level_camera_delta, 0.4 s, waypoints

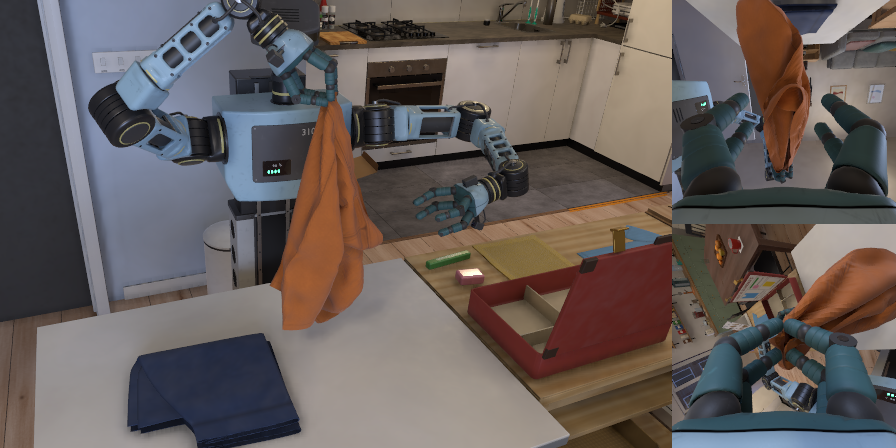R -1 307 1067, 70 71 -10, -70 71 10, 0, tips 19 -8 128, 19 7 127, -19 8 128, -19 -8 128. L 233 593 1164, -88 28 -39, 40 -5 -92, 75, tips 19 47 131, 19 -45 132, -19 -44 131, -19 45 132. Base. Camera 1677, 2 47 88, 100 -4 0

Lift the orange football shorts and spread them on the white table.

R505499481500511500500t500522487i500469478m500469478r500531477 L474471486496496498499t500497500i500499500m500499500r500499500 B500500500
